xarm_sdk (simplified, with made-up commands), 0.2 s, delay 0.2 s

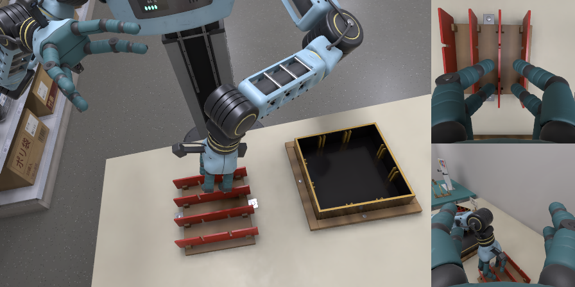R 464 -54 422, 60 80 -7, 80 -60 2, 112, tips 19 -66 131, 19 66 131, -19 66 131, -19 -66 131. L 499 41 107, 1 -32 -95, -100 -6 1, 22, tips 19 20 131, 19 -19 131, -19 -19 131, -19 19 131. Camera 819 136 687, -57 -12 -81, 6 98 -18
right.set_servo_cartesian([464.2, -53.7, 422.0, 165.4, -85.7, 67.7])
right.set_gripper_position(850)
right.move_thumb(18.6, -65.8, 131.2)
right.move_index(18.6, 65.7, 131.2)
right.move_middle(-18.6, 65.7, 131.2)
right.move_ring(-18.6, -65.7, 131.2)
left.set_servo_cartesian([499.1, 40.9, 106.5, 179.2, -18.9, -86.3])
left.set_gripper_position(169)
left.move_thumb(18.6, 19.6, 131.1)
left.move_index(18.6, -18.8, 130.7)
left.move_middle(-18.6, -18.8, 130.7)
left.move_ring(-18.6, 18.7, 130.7)

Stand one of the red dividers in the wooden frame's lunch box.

right.set_servo_cartesian([463.9, -53.4, 422.1, 164.1, -85.8, 69.1])
left.set_servo_cartesian([507.1, 28.4, 54.1, 180.0, -16.6, -87.2])
left.set_gripper_position(173)
left.move_thumb(18.6, 19.9, 131.2)
left.move_index(18.6, -19.3, 130.9)
left.move_middle(-18.6, -19.3, 130.9)
left.move_ring(-18.6, 19.3, 130.9)
